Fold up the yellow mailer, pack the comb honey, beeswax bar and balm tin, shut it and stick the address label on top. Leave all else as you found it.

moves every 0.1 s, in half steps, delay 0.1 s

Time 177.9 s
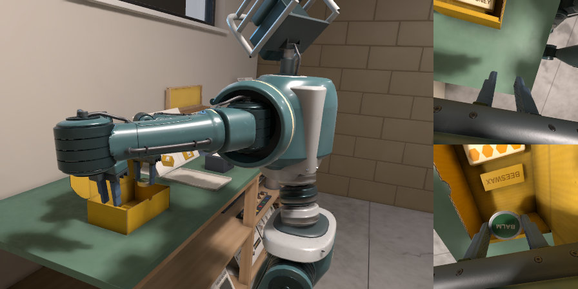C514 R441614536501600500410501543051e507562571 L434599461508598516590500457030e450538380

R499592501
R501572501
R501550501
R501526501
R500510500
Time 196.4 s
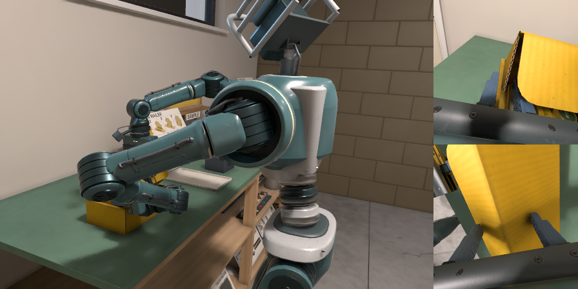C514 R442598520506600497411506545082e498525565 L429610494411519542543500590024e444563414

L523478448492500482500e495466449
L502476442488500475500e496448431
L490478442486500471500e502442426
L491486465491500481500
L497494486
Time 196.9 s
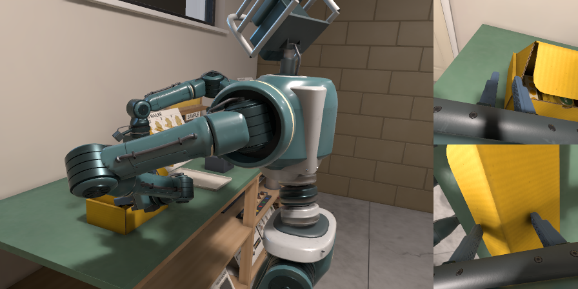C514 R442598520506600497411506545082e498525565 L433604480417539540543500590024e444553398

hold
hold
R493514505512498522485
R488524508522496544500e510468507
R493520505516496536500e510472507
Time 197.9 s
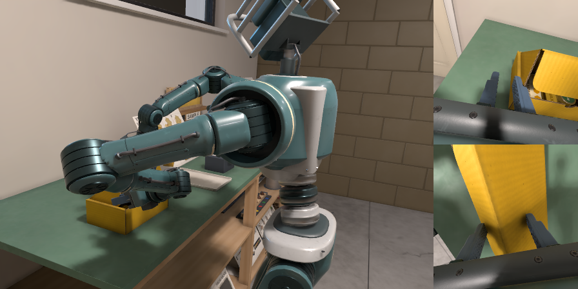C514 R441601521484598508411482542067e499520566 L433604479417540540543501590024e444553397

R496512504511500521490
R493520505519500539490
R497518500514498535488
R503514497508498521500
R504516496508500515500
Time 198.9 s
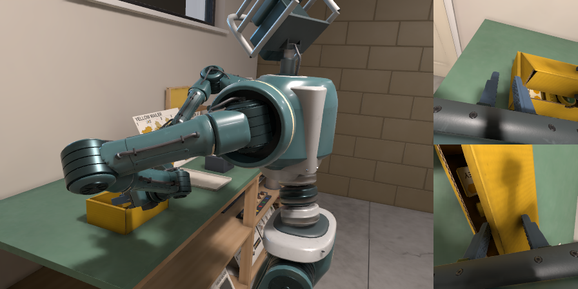C514 R441609521450583524425444536053e497521562 L433604479417540540543501590024e444553397

Re500498500
R500502500500500500503
hold
hold
R513502495492500482514
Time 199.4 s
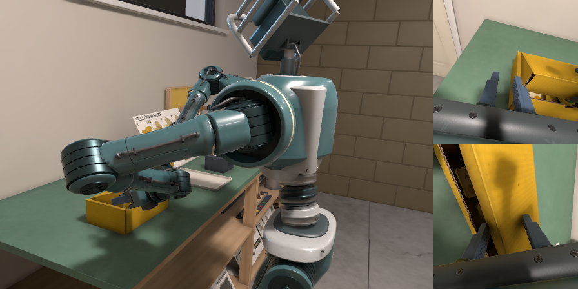C514 R442610521449582524426443536056e497521562 L433604479417540540543501590024e444553397

R524504489486500465500
R524506489481500461500
R517510491483500463500
R513512495483500463500
R508512497484500464500
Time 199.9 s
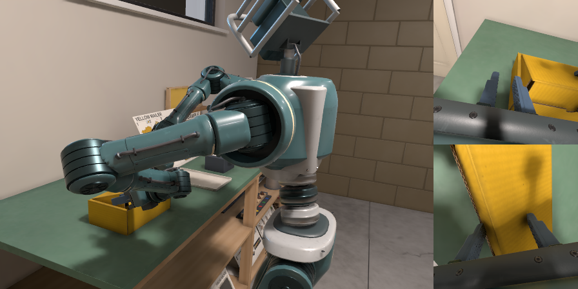C514 R446610519470594514415467541070e498521565 L433604479417540540543501590024e444553397

R507512498484500467500
R504514498485500470500
R503516500489500476500
R503516500494500486500
R500518500498500493500
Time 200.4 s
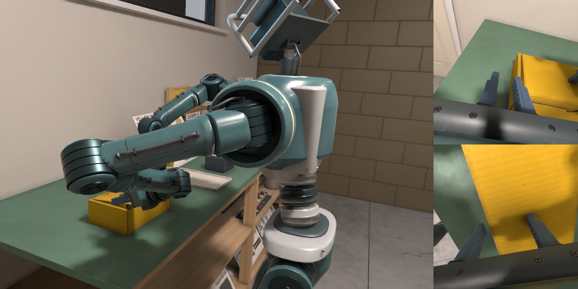C514 R447613518497600501410497543070e498528566 L433604479417540540543501590024e444553397

R500516500
R500512500
hold
hold
hold
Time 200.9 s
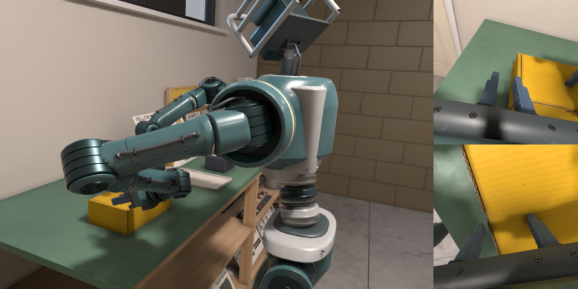C514 R447615518500600500410500543070e497530565 L433604479417540540543501590024e444553397

R502458504500500500468e507470507 L500500500500500500476
R509416514501500501500e521440519
R529416543506502511500 L500500500
R551452571509502517500 L499500501500500497500
R562478592511500521500 L490500507497502486500
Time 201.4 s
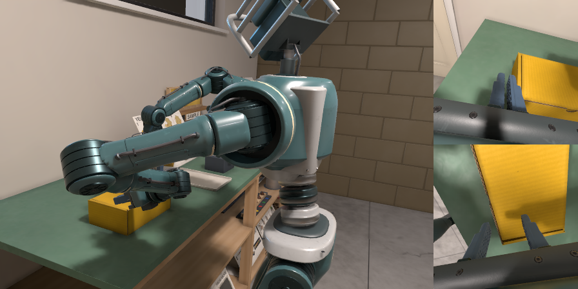C514 R451602523495600503410494543047e502521569 L433604479417540540543500590002e444553397

R565486595512500522500e587466574 L482500514495504473500
R568490592512502522500e594472570 L479498516494504465500
R568490592512502522500 L479496516493506464500
R569492593512502522500e618520573 L479496516493506464500
R568492592511500524500e632546569 L479496516493506464500
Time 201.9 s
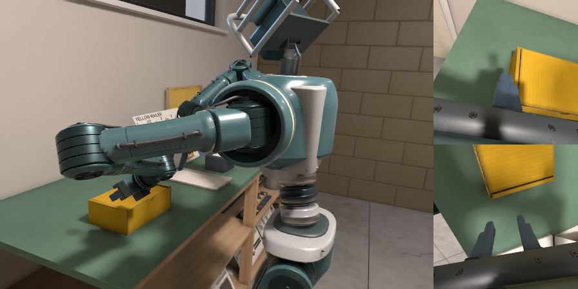C514 R468599548474596513414471542038e525513589 L429603483432562540546494588000e444545394

R568492592511500524500e645558557 L482496516494506462500
R566492593512502522500e659564543 L482496516493506464500
R568492592512502522500e669564522 L481496515493506464500
R569492593512502522500e677566499 L482496516493506464500
R568494595514502523500 L484494515494506462500
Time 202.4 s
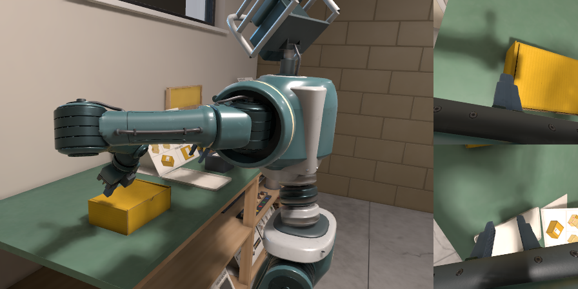C514 R487596575453585524424447538038e574531602 L423602487460584538547483587000e443534395

R568498595514502523500 L484494515494506462500e494474521
R569502593511502524500 L484492515493506464500
R569504593511502524500 L484492515493506464500
R568506595512502525500e621530413 L484492515493506464500
R566506593514502523500e595522417 L484492515493506464500
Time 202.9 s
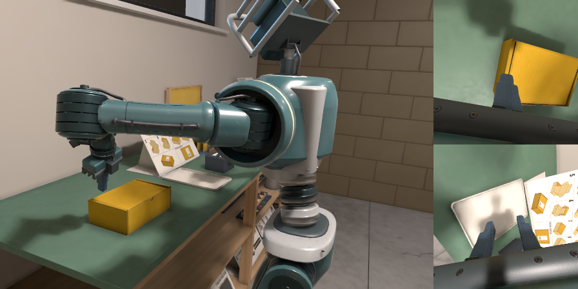C514 R505596600437570534438428532038e613542584 L418600491491594533544474586000e441530402

R569508593512502522500e573508426 L485492513493506464500
R569508593511502524500e555494440 L486492515496504466500
R569506593512502525500e538486456 L491494510498504479500
R569504593512502525500e520478475
R570504592511502524500
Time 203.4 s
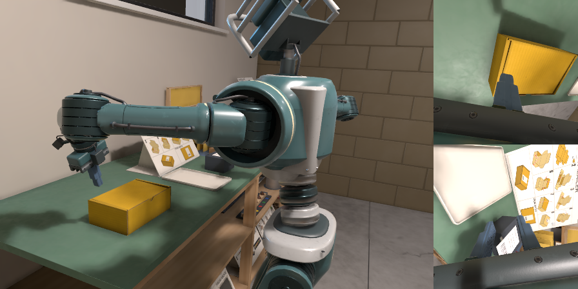C514 R521598622426553541453415525038e625542571 L415598494514594530541467585000e439533410

R570504592511502524500
R570504592514502523500e491490513
R565502586512500522500e484500521 L500500500
R542500555508500515500e488500516
Re496506504
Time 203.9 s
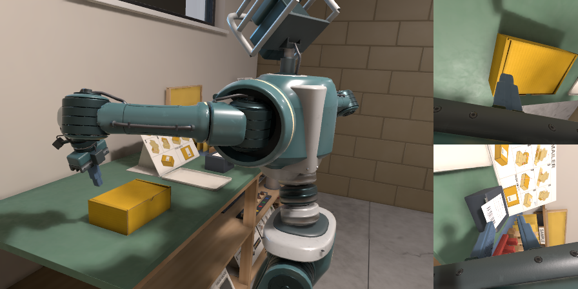C514 R540599646417532546473405516038e624537574 L415598494514595529541468585000e439533411

R499498501
hold
R499506501
R489528509
R480550519
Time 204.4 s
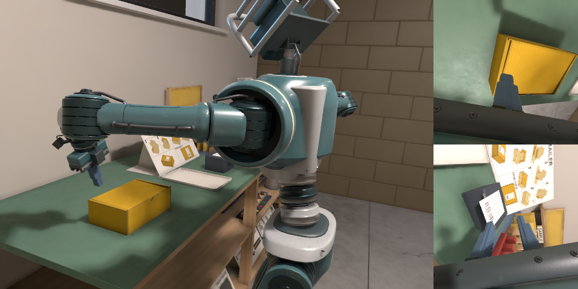C514 R539599646417531546473405515038e624538574 L415598494514595529541468585000e439533411

R471560525
R473556524
R471538520e460516534
R470524518e446480550
R468516520501500499500e436464555
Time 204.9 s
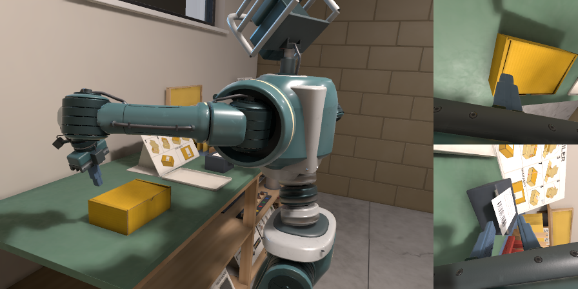C514 R532612652417530546474405515038e615546582 L415598494514595529541468585000e439533411

R470516518e438472547
R481508512e460486526
hold
hold
R500500500
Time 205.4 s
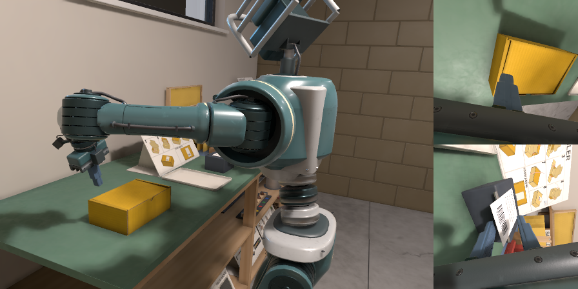C514 R527615655417531547473405515038e603540591 L415598494514595529541468585000e439533411

R500500500500500500462
hold
hold
R500500500
hold
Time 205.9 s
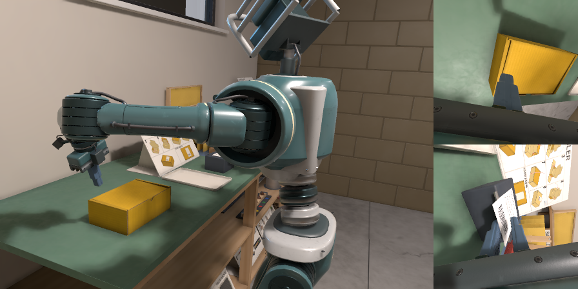C514 R527615655417531547473405515009e603540591 L415598494514595529541468585000e439533411

hold
hold
hold
R508474494
R516444488
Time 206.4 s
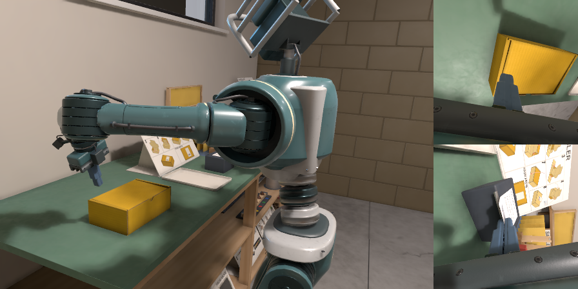C514 R527614655417531546473405515000e603540591 L415598494514595529541468585000e439533411

R525416485499500499500
R518402481497500497500
R490422458494500489500
R462454429489498479500
R442480412485498472500
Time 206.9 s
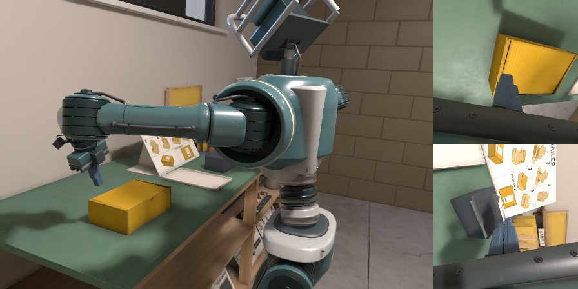C514 R529595647419537545467407518000e618533580 L415598494514595529541468585000e439533411

R437494406483498468500
R434500404483496468500
R436502404483496468500e476504524
R436502404483498468500
R436500404482498467500
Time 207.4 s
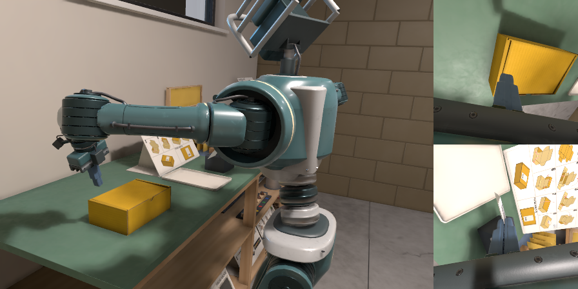C514 R512593622433565536443424530000e617530581 L415598494514595529541468585000e439533411

R438500402483498465500
R439500404484498467500
R439498404484498467500
R439498404483498468500
R441498402483498468500
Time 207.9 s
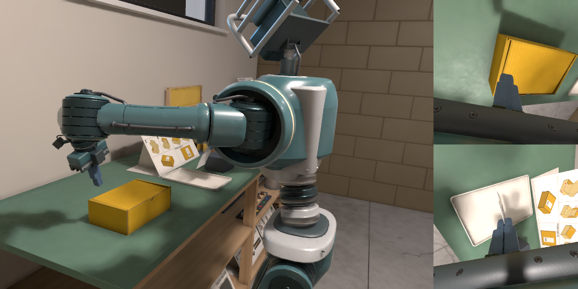C514 R495593594457588522422452539000e591536597 L415598494514595529541468585000e439533411

R439498404486498474500e367516535
R437498409495498490500
R434500415506500511500
R436506416513500528500
R437506421516500536500
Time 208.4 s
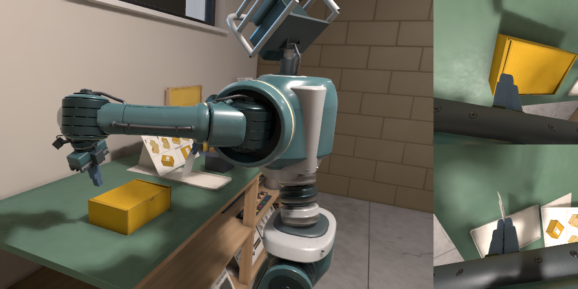C514 R480593573462590519419457540000e567539602 L415598494514595529541468585000e439533411

R437504423517498537500
R437502423517498537500
R436502422519500536500e397540473
R436502419519500536500
R434504412517500535500
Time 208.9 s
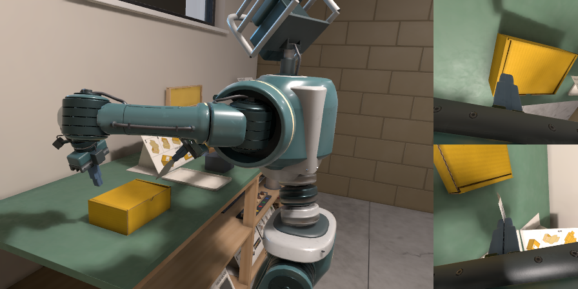C514 R462594550433567533440425529000e537551596 L415598494514595529541468585000e439533411

R437510406516498533500
R436510404514498532500
R436510404514498532500e407544412 L502502504
R438510402515500530500e414538405 L507506534
R442514409514500529500e428534404 L516510566
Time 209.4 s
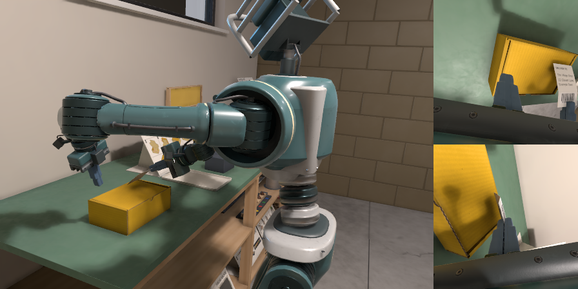C514 R445597526418540540464409518000e512564575 L416599496514595530541468585000e439533413

R465528438509500519500 L521512584
R486542471505498510500 L521512587
R504548490 L519512586e505506580
R514546494 L521516584500502500500
R514540494 L521534568
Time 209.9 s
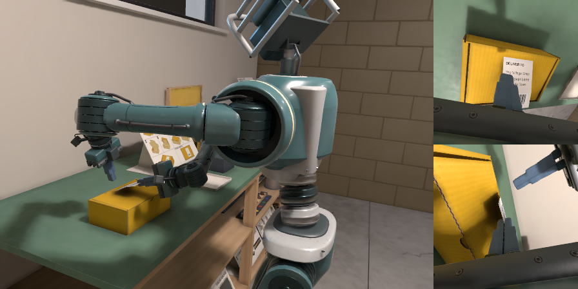C514 R441605517414530542473405514000e507571564 L420602516514595529541468585000e439535429

R511534494 L525552550
R506522497 L517554529
L509546514
L502534504
L500524500
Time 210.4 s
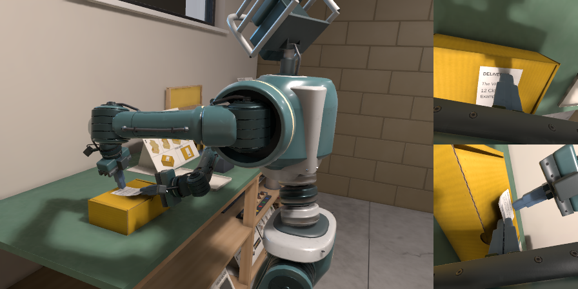C514 R443611516414531541472405514000e509575563 L425614526514595529542468585000e442543441

L500512500
hold
hold
R500498500500500500512
R500494500
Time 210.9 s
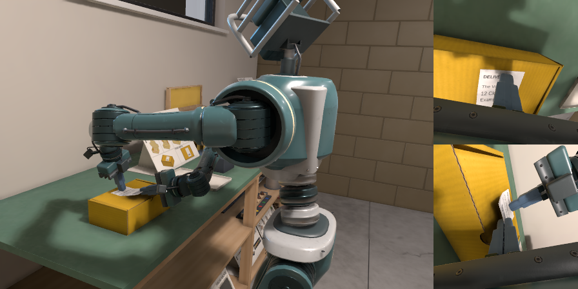C514 R443611516414531541472405514000e509574563 L424614526514595529542467585000e442543441

hold
R504496498
R514494494
R525490488
R539486481e497502492
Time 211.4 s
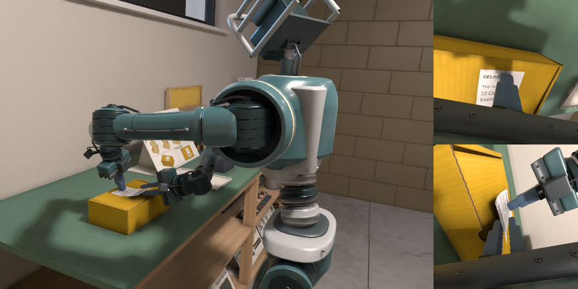C514 R445610515414531541472405514012e509574563 L424614526514595529542467585000e442543441

R549484482500500497500 L501506499
R544486511495500490500 L511496494
R533490547492502482500 L522484488
R527488565489502479500 L539486481e490476472
R527488568489500479500 L546496477
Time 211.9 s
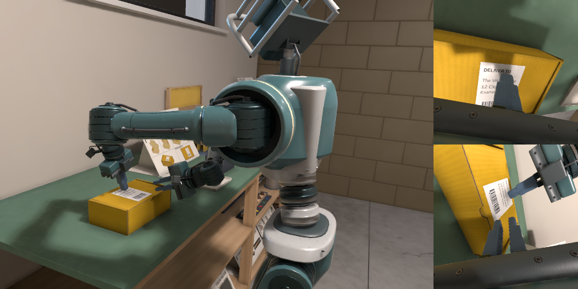C514 R455606518417540540464408517012e511573568 L428613524514595529542468585000e441542439

R528490567489500479500 L536514481
R528492567491502478500e551460566 L515520492
R528492567489502476500e554456563 L504516498
R528490567489500476500e562454560 L501504499
R530490565488500478500e567456554 L510490495
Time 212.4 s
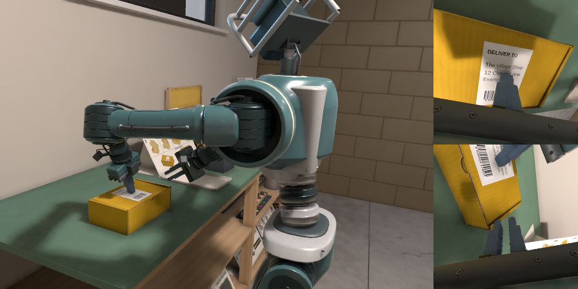C514 R463603537428561535446420527012e528562588 L433615521514594530542467585000e440540434

R528490561491500481500e566456547 L524478489
R519494539495500487500 L537480483
L542494478
L530516485
L512526492
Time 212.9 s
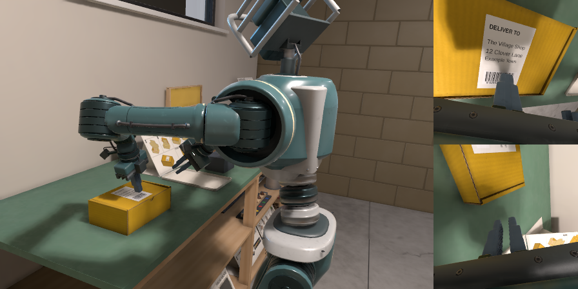C514 R467602546434568532438427530012e537556595 L441612517514595529542467585000e439537430

L504522498
R501500501 L501506499
L500488500
L500472500e499478499
L500474500
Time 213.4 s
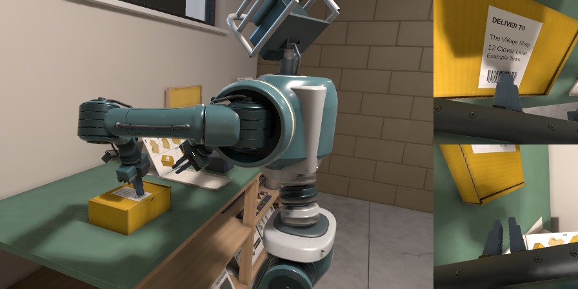C514 R467602546434568532439427530012e537556595 L442613517514595529542467585000e439538430

hold
hold
hold
R502488507497500497540 L492472482500502500540
R503476514498500496540 L484448461499508501540
R504470517498500496540 L473450440499514504540
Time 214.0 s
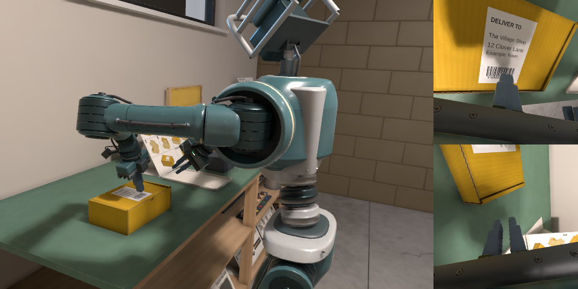C514 R467601546435569531438428530016e538555595 L442609516515595529542468585001e439535428

R505474518497500494540 L473472426499520504540
R501482523497502492540 L468482419499524504540e503488432
R501490525495502487537 L470482418499526504540e506488435
R501496525494500486500 L470482418497524506540e509488437
R503498527492500488500 L470482418497524506534e511494437
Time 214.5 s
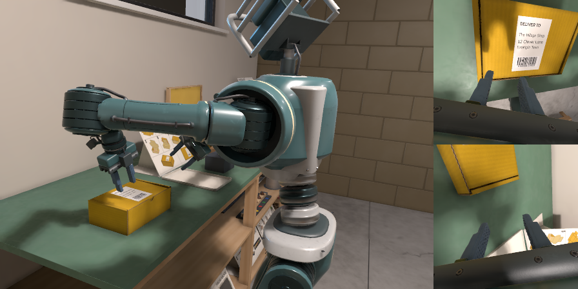C514 R468595551440574530434433533061e542549598 L434600497515595526558470576046e439530411

R501498528494500489500 L467482418496524504500e513494441
R501496528495500487500 L467482418497524503500e515494446
R503498527494500486500 L468482419499524504500
R501498523494500486500 L473484423497522506500
R499498516 L482490451499514504500
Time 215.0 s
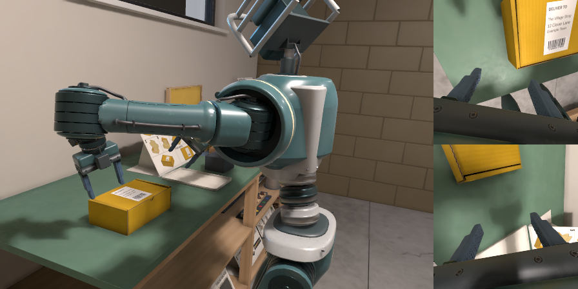C514 R469594559450583524426444536080e548544600 L425595474516597520576475560080e444529392

R500500506 L492496482
L499500499
hold
hold
hold
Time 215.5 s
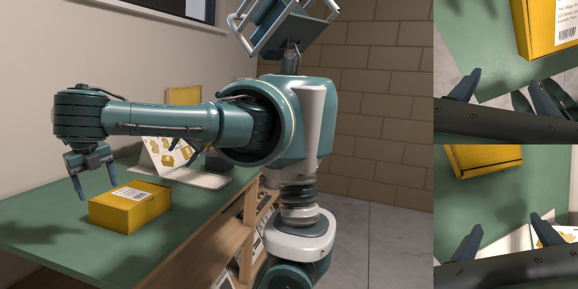C514 R469594560451584524424446537080e548544600 L423594470515597519578476557080e445529391

R500500500
hold
hold
hold
hold
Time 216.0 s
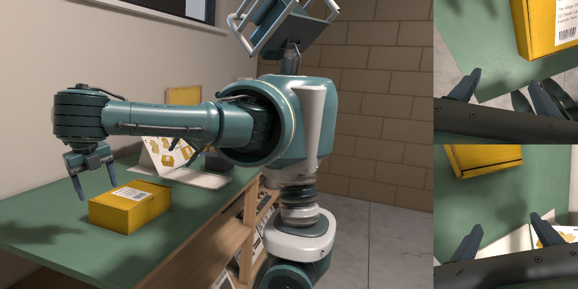C514 R469594560451584524424446537080e548544600 L423594470515597519578476558080e445529391

hold
hold
hold
hold
hold
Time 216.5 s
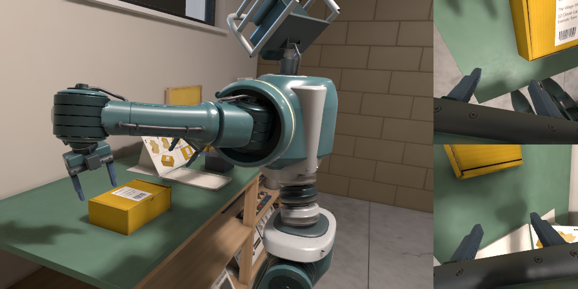C514 R469594560451584524424446537080e548544600 L423594470515597519578476558080e445529391

done
